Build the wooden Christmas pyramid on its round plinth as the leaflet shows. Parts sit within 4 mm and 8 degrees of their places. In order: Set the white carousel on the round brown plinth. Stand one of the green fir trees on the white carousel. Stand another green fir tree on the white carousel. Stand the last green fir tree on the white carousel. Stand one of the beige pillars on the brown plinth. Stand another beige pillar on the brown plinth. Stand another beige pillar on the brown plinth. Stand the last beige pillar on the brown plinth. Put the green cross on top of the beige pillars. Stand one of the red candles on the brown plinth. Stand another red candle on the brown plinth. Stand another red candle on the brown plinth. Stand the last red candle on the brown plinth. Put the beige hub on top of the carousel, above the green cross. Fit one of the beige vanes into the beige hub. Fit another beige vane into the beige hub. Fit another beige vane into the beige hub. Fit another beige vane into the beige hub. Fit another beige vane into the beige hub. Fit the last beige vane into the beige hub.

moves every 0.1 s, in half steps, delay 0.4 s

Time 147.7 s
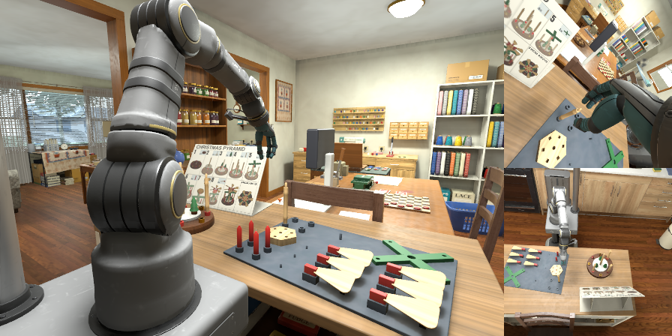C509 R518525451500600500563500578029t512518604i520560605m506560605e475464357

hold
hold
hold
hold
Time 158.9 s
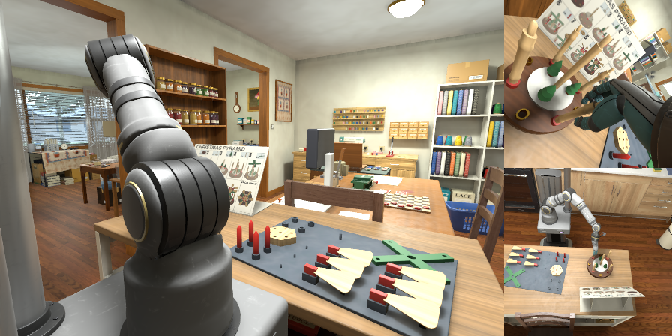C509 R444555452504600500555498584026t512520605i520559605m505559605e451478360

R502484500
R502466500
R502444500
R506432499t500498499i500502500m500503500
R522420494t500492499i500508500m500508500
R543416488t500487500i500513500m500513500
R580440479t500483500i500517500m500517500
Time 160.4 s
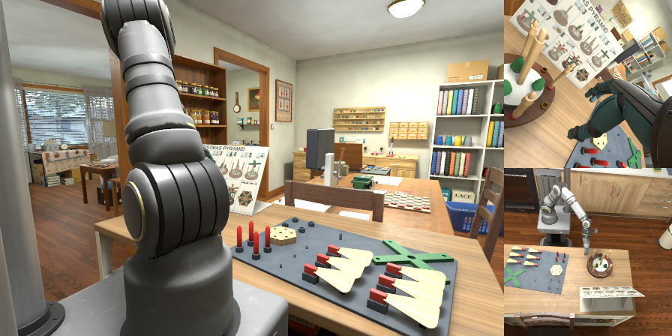C509 R468540446503600500556498583065t512501604i520578605m506578605e467465349

R636532464500504502500
R634532463
R633532465500504500500
R633532465
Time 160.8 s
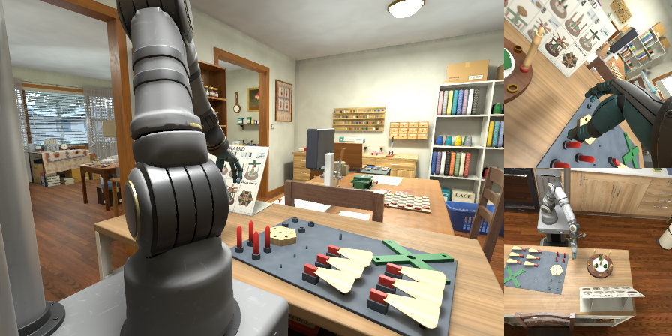C509 R494546439503600500557499582065t512500604i520578605m506578605e474463346

R636534464500504500500
R636534464500504500500
R636534464
R636532464502504502500
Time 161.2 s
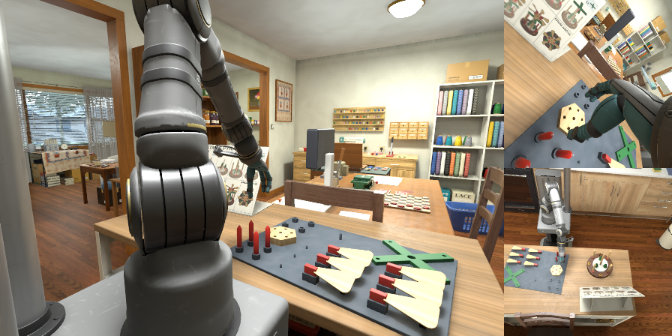C509 R516552432502600500559499581065t512500604i520578605m506578605e480463347

R636532462
R638532462502504502500
R638532462
R638532462500504500500
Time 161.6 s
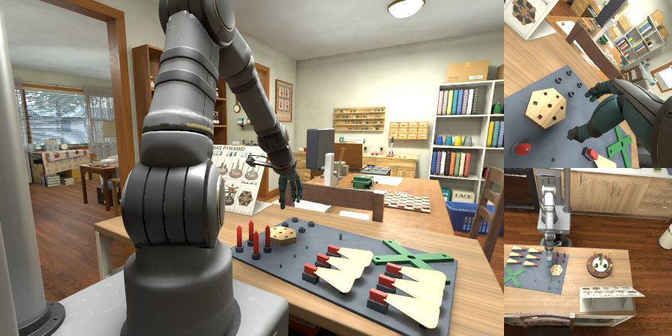C509 R535557427502600499560499580065t512500604i520578605m506578605e490465351

R636532462500504500500
R636534462
R634534461502504500500
R634534461
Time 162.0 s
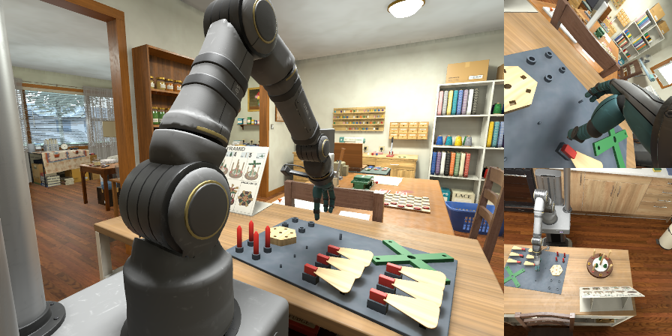C509 R558562421500600500561500579065t512500604i520578605m506578605e507469350

R632532463
R625530466500502500500
R612528469
R586522476
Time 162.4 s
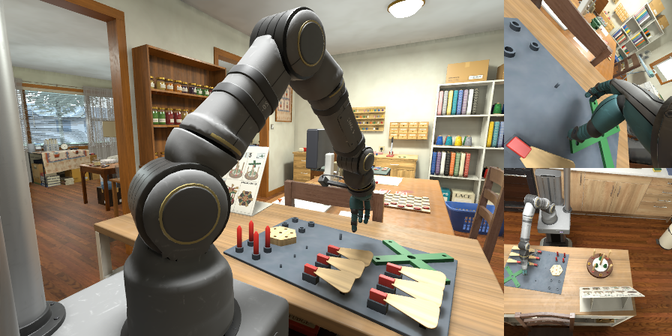C509 R581568414500600500563500578065t512500604i520578605m506578605e523478347

R561516481
R533512490
R515510497
R504508501
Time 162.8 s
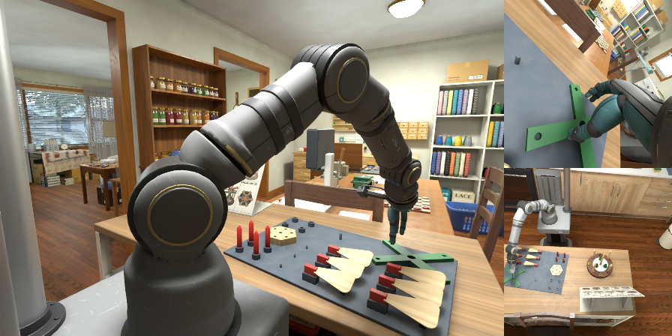C509 R601573409499600500564501577065t512500604i520578605m506578605e534490344

R500506500
hold
hold
hold
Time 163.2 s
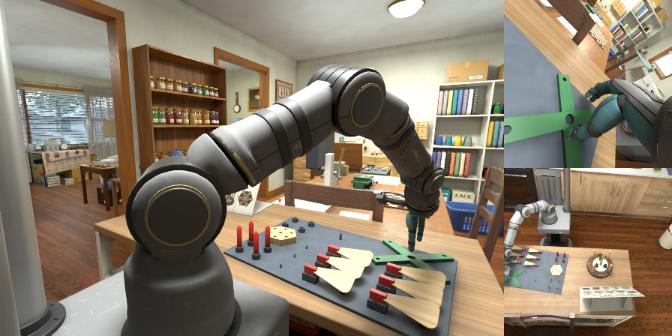C509 R607576407499600500564500577065t512500604i520578605m506578605e536493344

hold
hold
hold
R500498502
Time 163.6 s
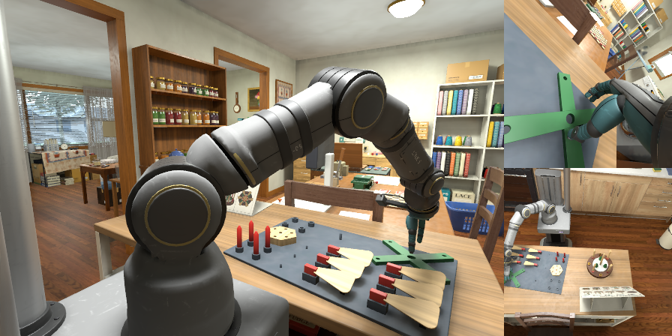C509 R607576407500600500564500577065t512500604i520578605m506578605e536493344

hold
hold
R498500502
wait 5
R501510496
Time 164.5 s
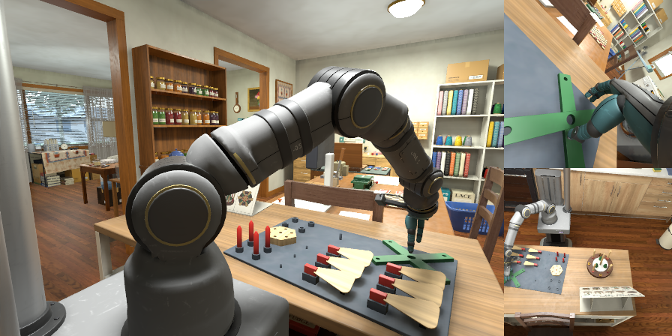C509 R607576407500600500564500577065t512500604i520578605m506578605e536493344

R499522494
R499534494
R498538498
R500534500
R500528500
R500518500
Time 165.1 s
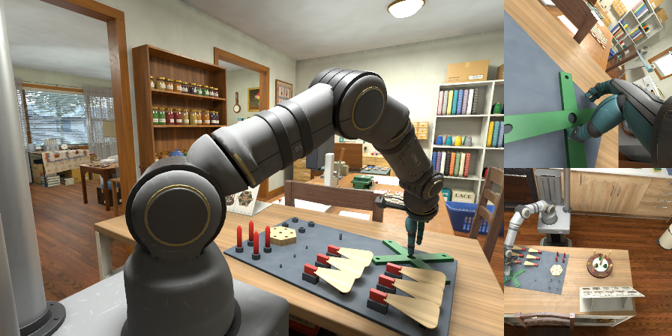C509 R607579406500600500564500577065t512500604i520578605m506578605e537494344

hold
hold
hold
Rt500506500i500495500m500495500
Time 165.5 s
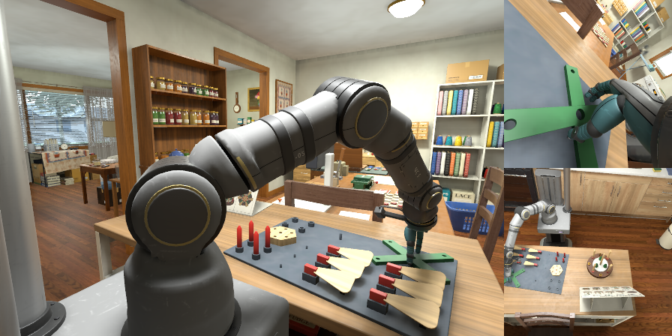C509 R607584406500600500564500577065t512500604i520578605m506578605e538497344

hold
Rt500506500i500495500m500495500
Rt500506500i500495500m500495500
Rt500505500i500495500m500495500
Rt500501500i500495500m500495500
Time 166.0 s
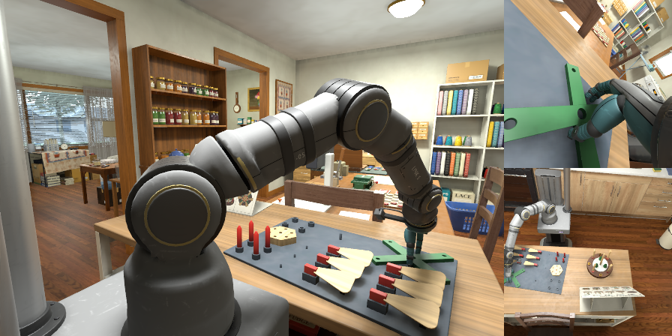C509 R607585406500600500564500577057t513505604i520574605m506574605e538497344

Rt500502500i500499500m499499500
Rt500507500i500498500m499498500
Rt501513500i499497500m499497500
Ri499496500m500496500
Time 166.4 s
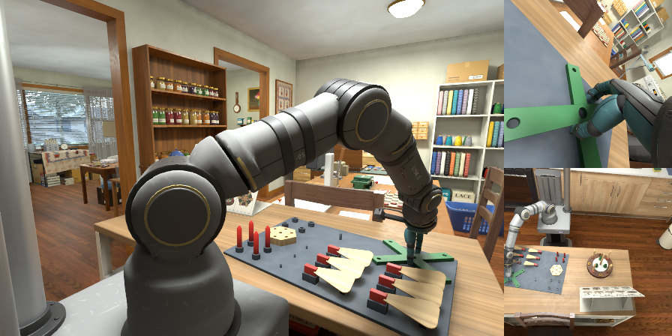C509 R607585406500600500564500577052t513507604i520571605m506571605e538497344

Rt501512499i500494500m500494499
hold
Rt500511499
hold
hold
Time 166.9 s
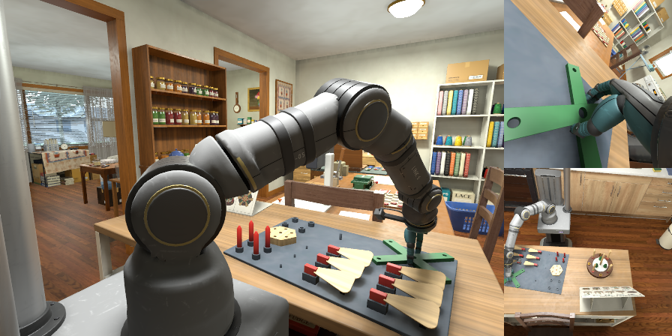C509 R607585406500600500564500577049t513509605i520570605m506571605e538497344

R498484500
R496464499
R484434497
R471410494500498500500
R455392491500496500500
R443382489500494500500
R437380488500494500500
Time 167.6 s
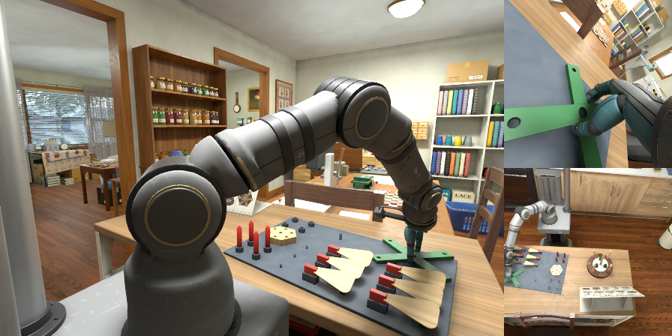C509 R606580406500600500564500577049t513509605i520570605m506571605e537494344

R433380487500494500500
R431380486500494500500
R429380488500494502500
R429380486498492502500
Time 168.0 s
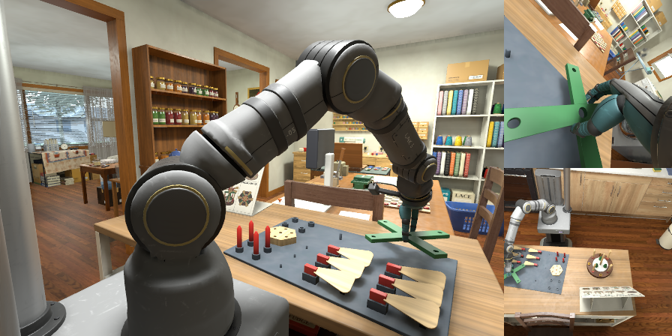C509 R597561405500600500562500579049t513509605i520570606m506571605e528480339

R429382488
R429382486500492500500
R429382488
R435388487500494500500
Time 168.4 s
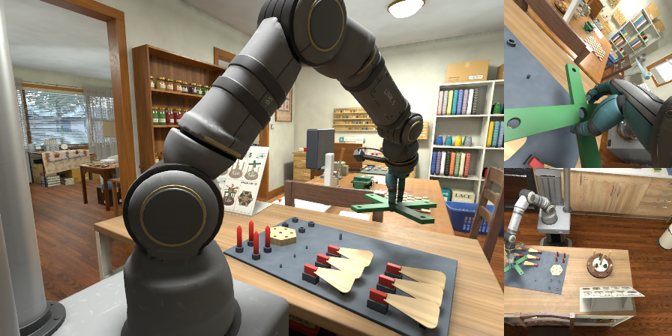C509 R587544403500600501559499580049t512509605i520570606m506571605e514468335

R441400488
R455422491500496502500
R469444494
R484468497
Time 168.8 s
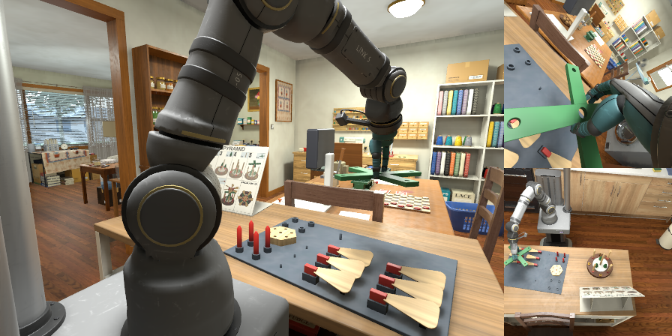C509 R574522400501600500556499583049t512509605i520570606m506571605e499461331

hold
hold
hold
hold
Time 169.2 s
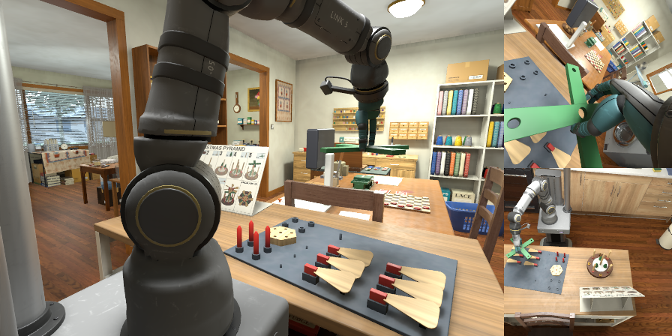C509 R568511399501600500555499584049t512509605i520570606m506571605e491460330

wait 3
R502500500
hold
hold
B500502500
B500507500
B500514500
B500522500
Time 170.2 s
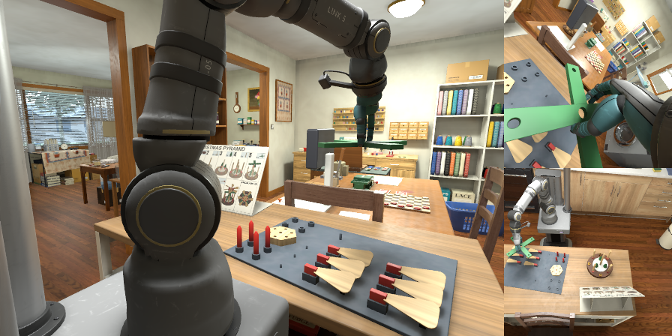C509 R567510399500600500555500584049t512509605i520570606m506571605e491460330

B500530500
B500537501
B499544501
B499551501
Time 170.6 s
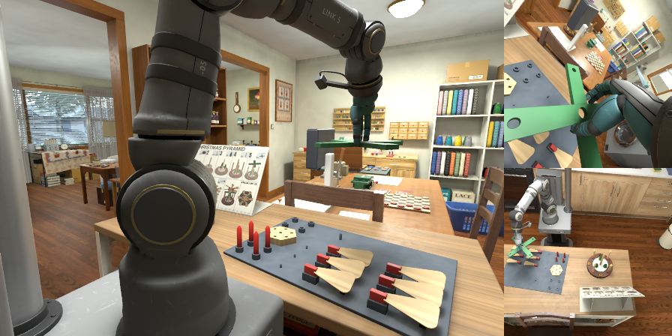C509 R562510402500600500555500584049t512509605i520570606m506571605e487460333

B499557500
B500562500
B500566500
B500570501
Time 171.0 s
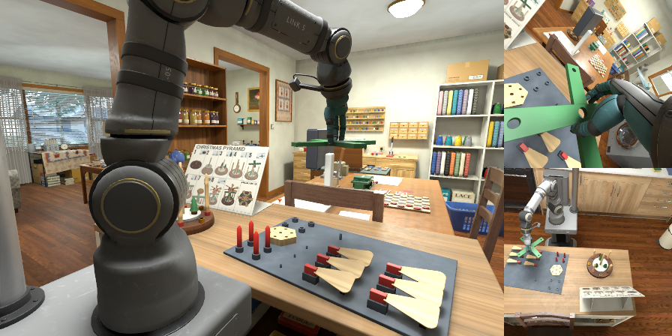C509 R549510410500600500554500584049t512509605i520570606m506571605e473460342

B499573501
B499576501
B499578500
B500578500
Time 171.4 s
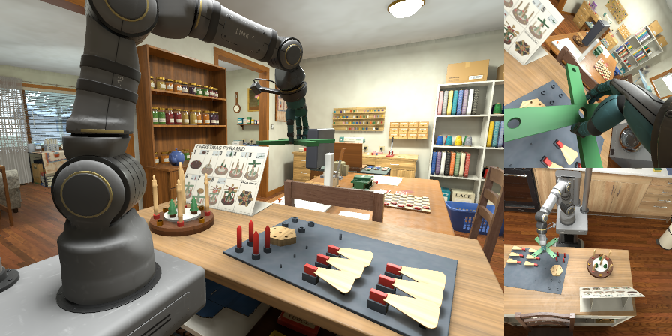C509 R523510426500600500554500584049t512509605i520570606m506571605e450460355

Rt500511499i501495500m498494500 B500578501
B499577501
B499576501
B499573500
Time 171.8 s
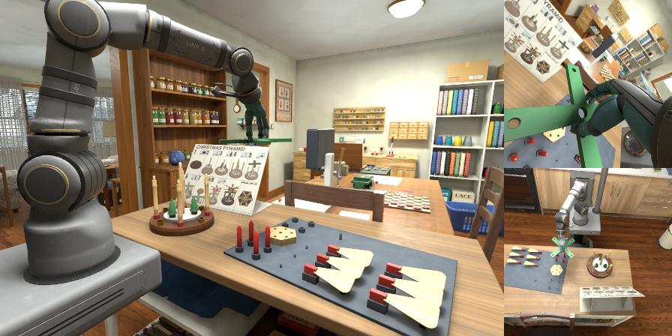C509 R499510440500600500554500584049t512509605i520570606m506571605e424460371

B500570501
B500566500
B500561501
B499556500
